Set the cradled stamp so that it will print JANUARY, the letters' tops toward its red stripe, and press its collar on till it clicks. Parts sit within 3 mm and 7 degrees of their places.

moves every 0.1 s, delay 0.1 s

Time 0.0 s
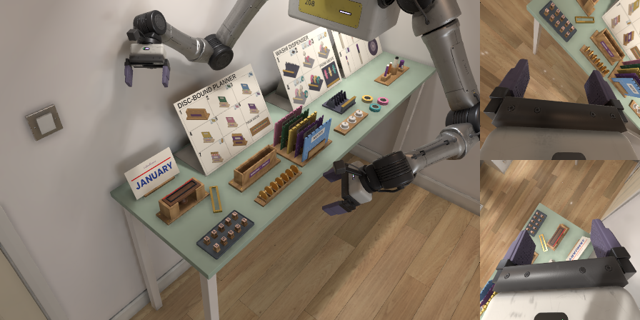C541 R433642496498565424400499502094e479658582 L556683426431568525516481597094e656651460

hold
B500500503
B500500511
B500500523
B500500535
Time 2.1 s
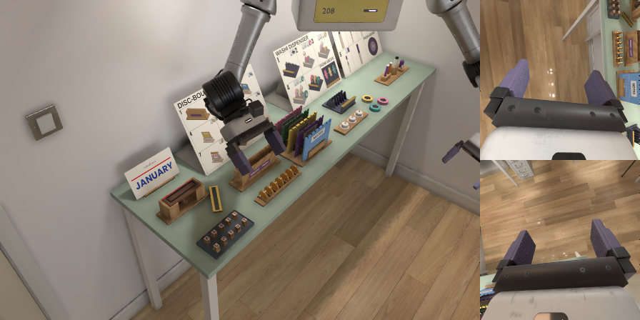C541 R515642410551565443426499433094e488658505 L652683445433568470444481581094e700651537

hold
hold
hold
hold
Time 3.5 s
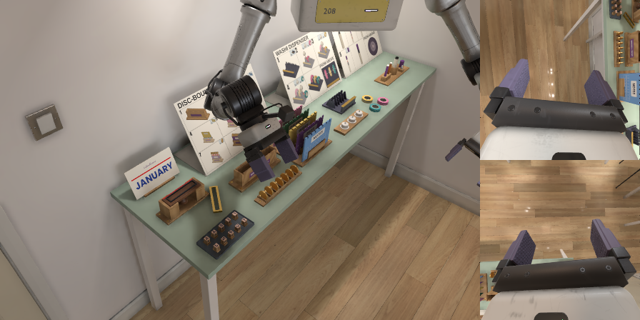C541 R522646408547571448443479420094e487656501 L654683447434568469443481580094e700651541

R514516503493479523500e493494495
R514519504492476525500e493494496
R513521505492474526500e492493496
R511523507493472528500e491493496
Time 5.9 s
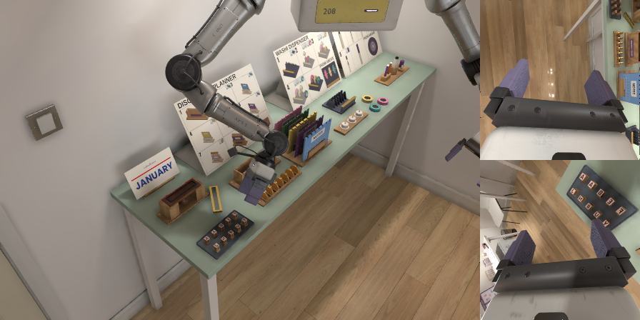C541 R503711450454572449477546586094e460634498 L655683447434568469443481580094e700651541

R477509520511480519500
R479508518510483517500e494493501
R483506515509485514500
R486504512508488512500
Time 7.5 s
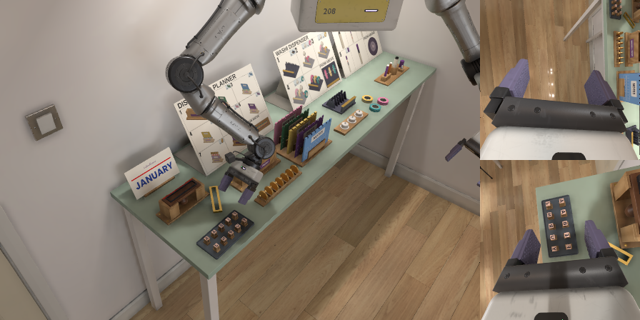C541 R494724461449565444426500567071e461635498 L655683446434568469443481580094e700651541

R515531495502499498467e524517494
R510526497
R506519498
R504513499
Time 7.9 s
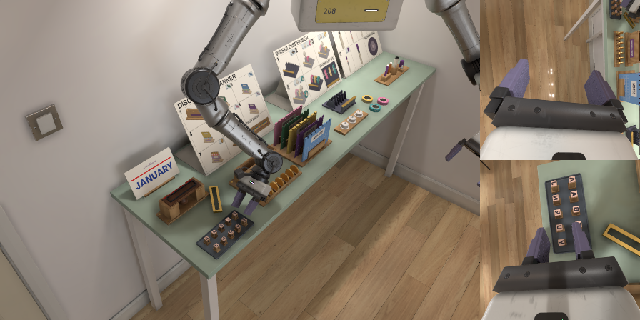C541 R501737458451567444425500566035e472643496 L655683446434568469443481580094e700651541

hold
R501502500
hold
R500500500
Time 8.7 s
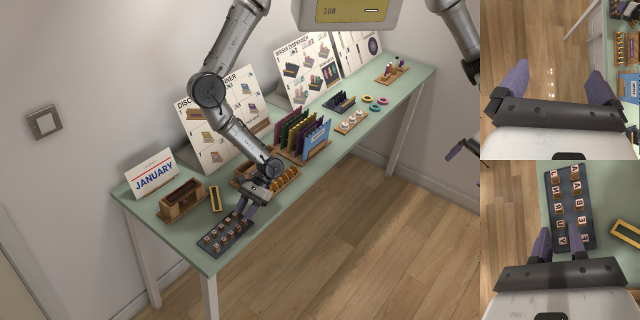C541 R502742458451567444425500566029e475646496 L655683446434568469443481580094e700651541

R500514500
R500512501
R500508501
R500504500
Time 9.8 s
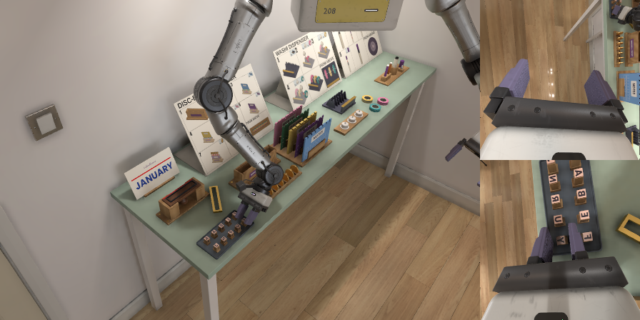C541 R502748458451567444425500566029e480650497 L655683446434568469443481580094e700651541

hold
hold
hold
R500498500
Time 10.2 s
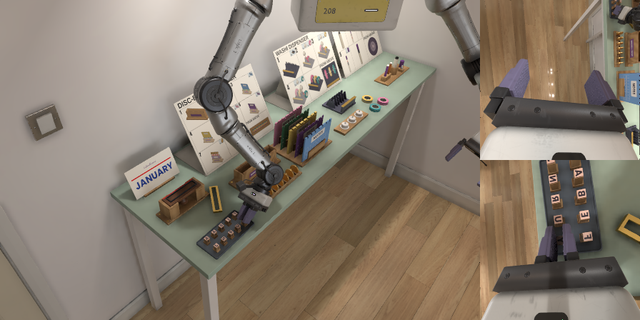C541 R502748458451567444425500566013e480650497 L655683446434568469443481580094e700651541

R500492500
R498485500
R493476501
R487469503e473478498
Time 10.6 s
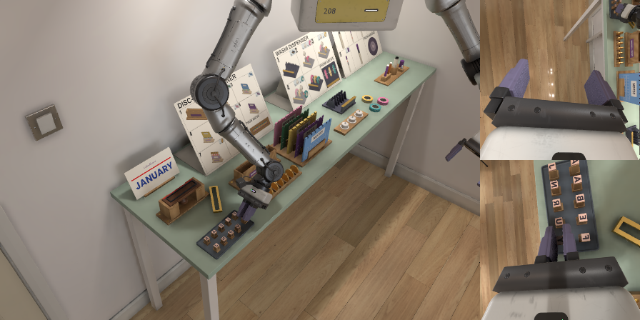C541 R501744458451567444425500566013e477648497 L655683446434568469443481580094e700651541

R473470508e467474502
R461474511500501500500
R453481514
R451487514500501500500
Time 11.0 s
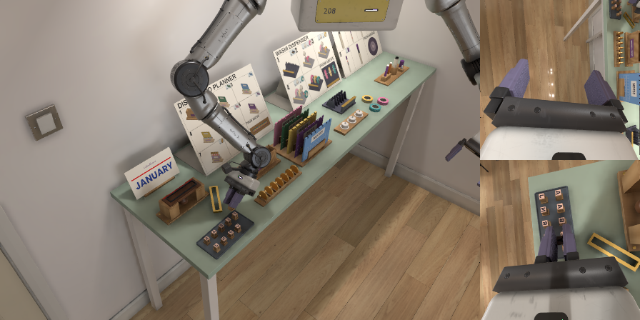C541 R488731462451567445425500566013e463638498 L655683447434568469443481580094e700651541

R449490514
R449491515500501500500
R449490515500501500500
R450491514500501500500e478476516
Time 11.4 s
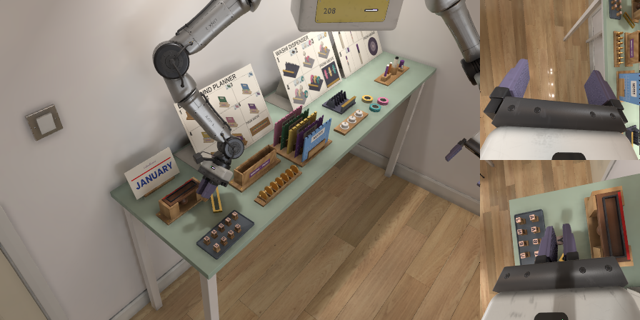C541 R467727468450567445426500567013e450628507 L655683446434568469443481580094e700651541

R451493513e482479514
R454497511e487484512
R463504508e494493509
R474511503
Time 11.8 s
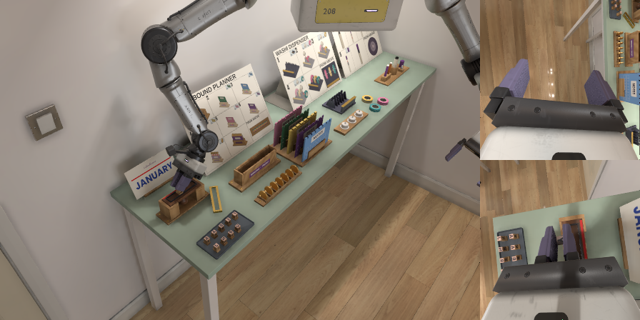C541 R446725473450567446427500568013e442619513 L655683447434568469443481580094e700651541

R487512499
R495509499
R499505499
hold
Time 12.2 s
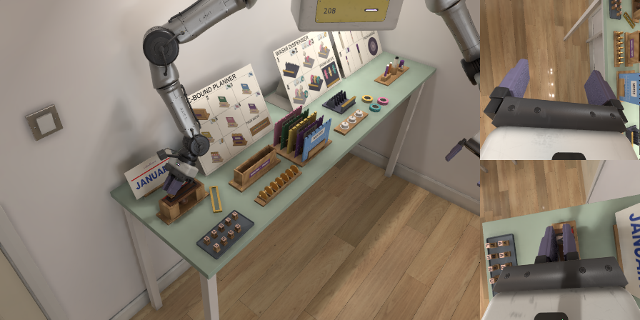C541 R441729473450567446427500568013e443620514 L655683446434568469443481580094e700651541

hold
hold
R499500500
R498502499
R498504499
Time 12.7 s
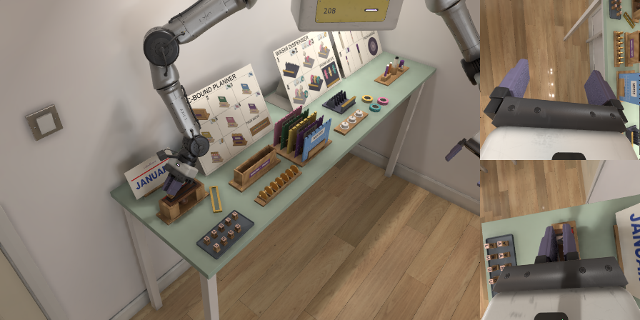C541 R440729473450567446427500568013e443621514 L655683446434568469443481580094e700651541

R500505499
R500506499
R500506500
R500504500
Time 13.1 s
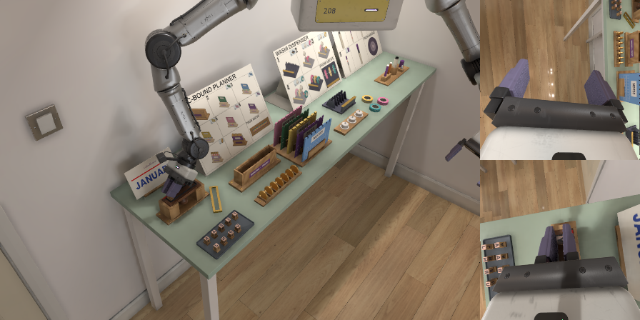C541 R440732473450567446427500568013e444622513 L655683446434568469443481580094e700651541

hold
hold
R500501500500500500516
hold
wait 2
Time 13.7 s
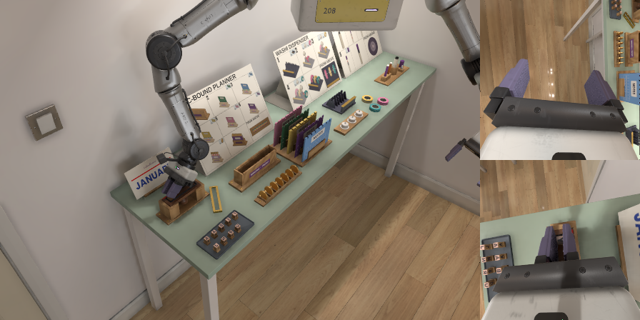C541 R440732473450567446427500568013e445623513 L655683446434568469443481580094e700651541

R500500500
hold
R501496500
R502491500
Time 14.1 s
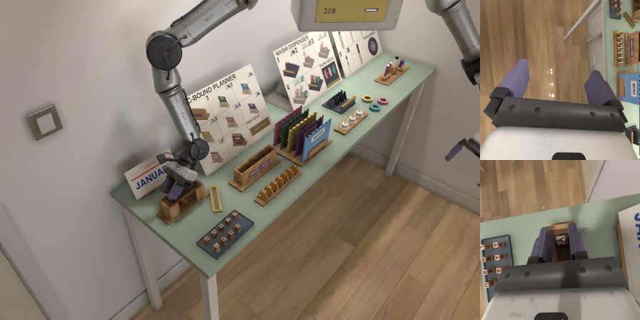C541 R440733473450567446427500568029e445623513 L655683446434568469443481580094e700651541

R507487498
R516484494
R528489487
R537497481499500501500
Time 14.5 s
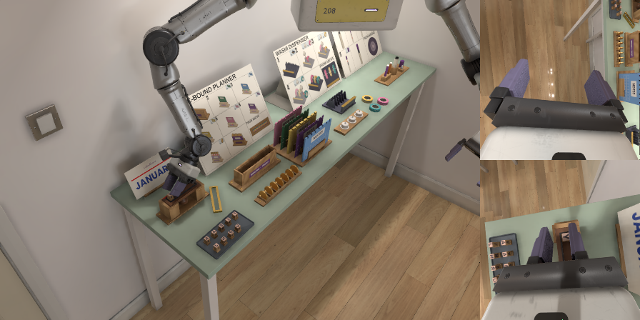C541 R444727472450567446427500568029e443620513 L655683447434568469443481580094e700651541

R543504477499499501500e517516479
R544506475
R543507474499499501500
R543508475499499501500
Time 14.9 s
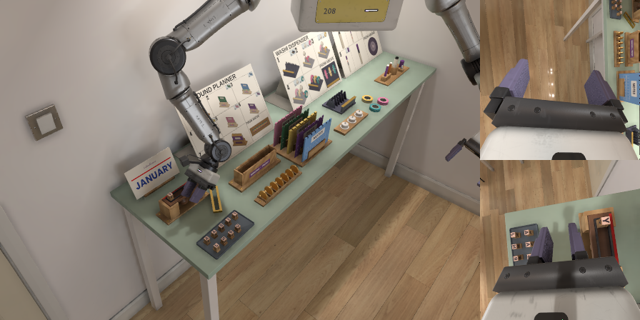C541 R461728462450567445426500567029e449625506 L655683446434568469443481580094e700651541

R543511476499499501500
R541514476499499501500
R537518479
R530519483500499500500e530518485
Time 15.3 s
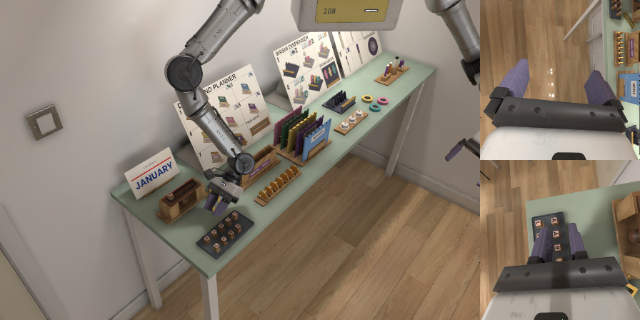C541 R480732452450565443425500566029e461635498 L655683446434568469443481580094e700651541

R522516488
R515512491
R509507496
hold
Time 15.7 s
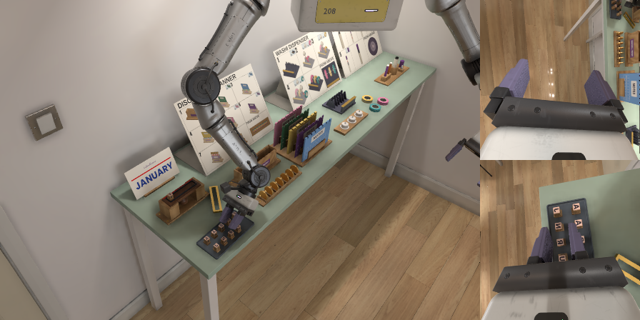C541 R490739446450565442424500565029e472642493 L655683446434568469443481580094e700651541

hold
R499500500
hold
R500504500
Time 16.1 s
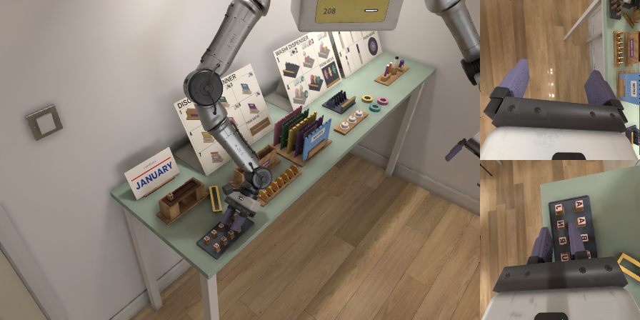C541 R491740446450565442424500565029e473642493 L655683446434568469443481580094e700651541

R500509500
R500513500
R500515500
R500514500
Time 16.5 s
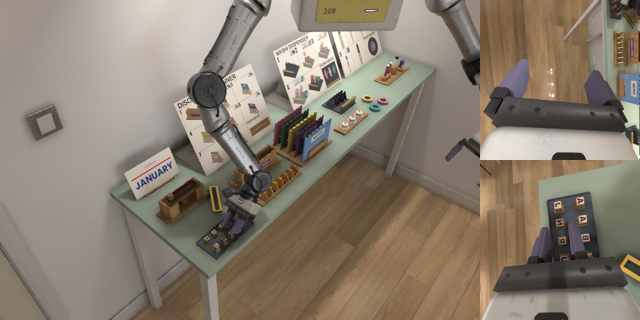C541 R491744445450565442424500565029e475645493 L655683446434568469443481580094e700651541

R500510500
R500506500
hold
hold
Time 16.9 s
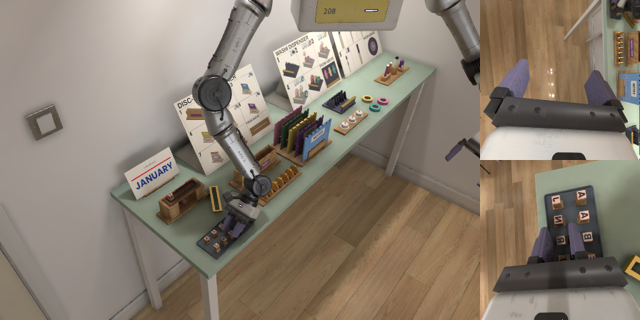C541 R491748445450565442424500565029e479648494 L655683446434568469443481580094e700651541

R500500500500500500471
hold
hold
hold
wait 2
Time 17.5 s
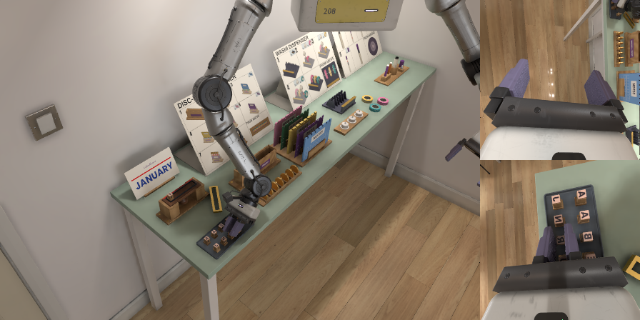C541 R491748445450565442424500565014e479648494 L655683446434568469443481580094e700651541

R499499500
R499493500
R499485501
R496477503
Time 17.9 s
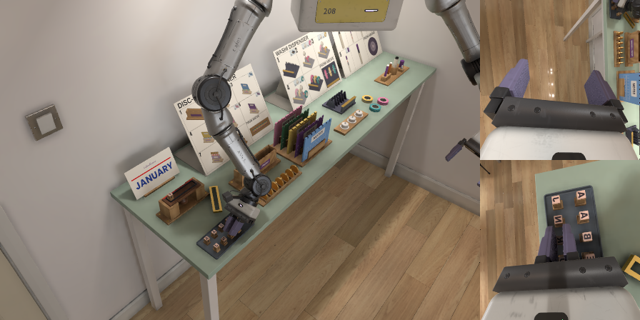C541 R491747446450565442424500565013e478647494 L655683447434568469443481580094e700651541

R491471506
R480470513500501500500
R471473520e466475510
R465480525e468477514
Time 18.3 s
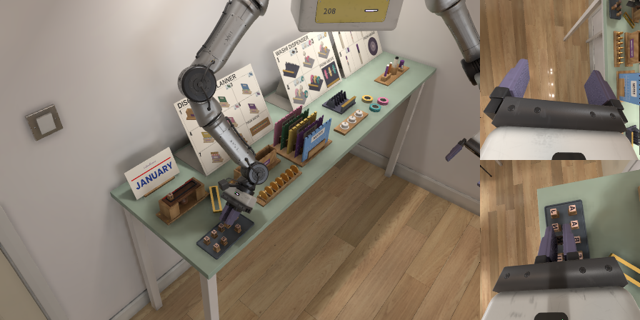C541 R486736449450565443425500566013e467639495 L655683446434568469443481580094e700651541

R462486526500501500500e470480518
R461490529e473482520
R461490529500501500500
R460490528
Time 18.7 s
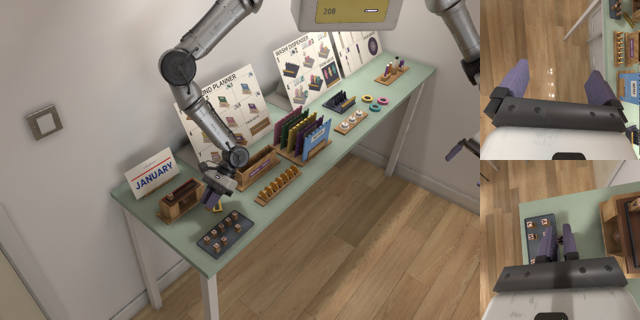C541 R471729460449565444426500567013e453629503 L655683447434568469443481580094e700651541

R460491527500501500500
R461493526
R464497524500501500500
R471505517
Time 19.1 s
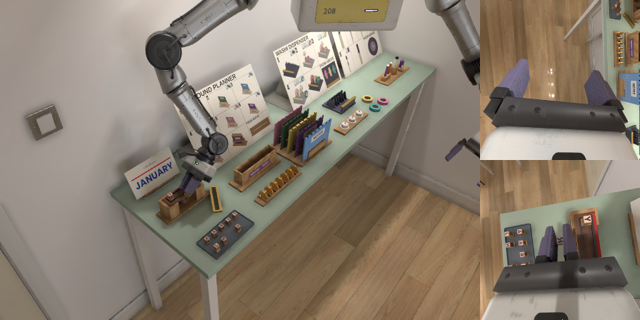C541 R453725472449565444426500568013e444621512 L655683446434568469443481580094e700651541

R479511509
R489512502
R495509500
hold
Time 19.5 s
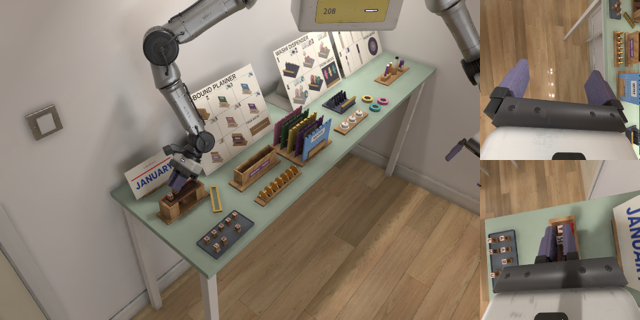C541 R444728477448565444427500568013e443621515 L655683447434568469443481580094e700651541

R500501499
hold
hold
R500500500
R499502499
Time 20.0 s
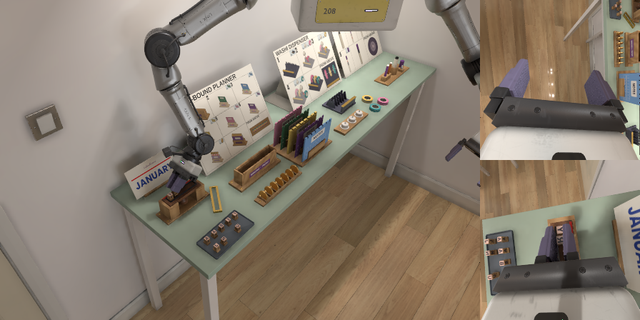C541 R443729476448565444427500568013e443622515 L655683446434568469443481580094e700651541

R498504498
R499505499
R500505500
R500505500e504504495
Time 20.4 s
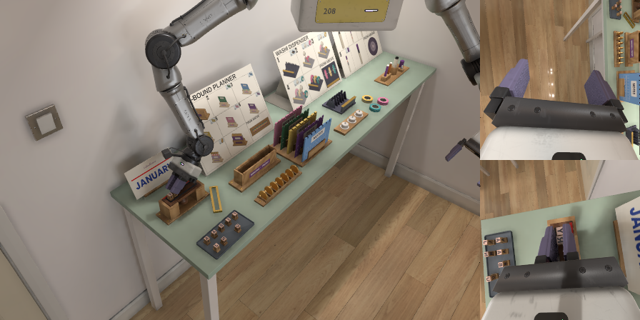C541 R443731476448565444427500568013e444623514 L655683446434568469443481580094e700651541

R500505500
hold
hold
hold
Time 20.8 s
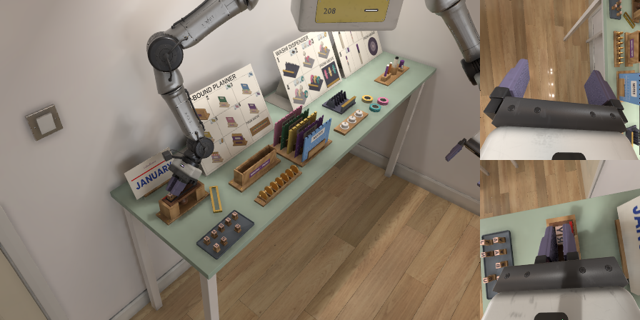C541 R443732476448565444427500568013e445624513 L655683446434568469443481580094e700651541

R500500500
hold
hold
hold
hold
R499500500500500500516
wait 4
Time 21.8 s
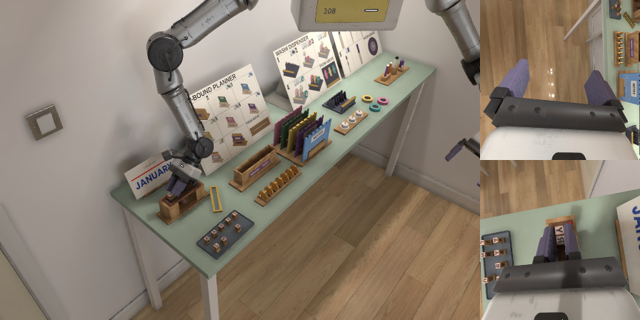C541 R443732476448565444427500568022e445624513 L655683446434568469443481580094e700651541

hold
R501498500
R502492500
R505487497
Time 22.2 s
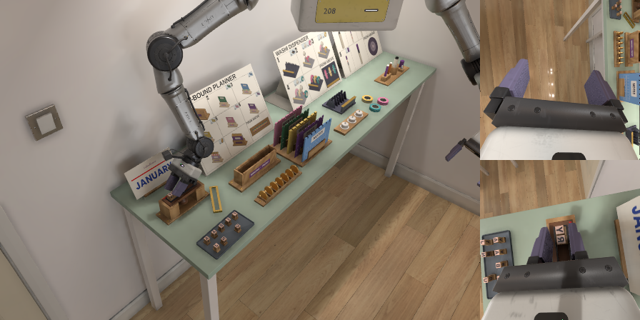C541 R443732476448565444427500568029e445624513 L655683447434568469443481580094e700651541

R511485490
R519489480499500501500
R526497469499499501500
R530505462
